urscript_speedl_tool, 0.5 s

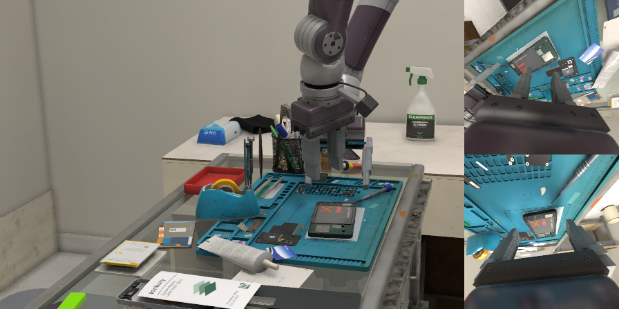R 180 431 1370, -12 80 -59, 98 0 -19, 94. L 141 362 1235, 5 98 20, -83 15 -54, 40. Base. Camera 486, -1 26 96, 100 3 0

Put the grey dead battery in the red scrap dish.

speedl(in_tool([0.000, -0.001, 0.000, 0.00, 0.00, 0.00]), a=5) # right
rq_move(0) # right
speedl(in_tool([-0.166, -0.029, -0.024, -0.14, 0.01, -1.37]), a=5) # left
rq_move(147) # left
set_base([0.000, 0.000, 0.000])
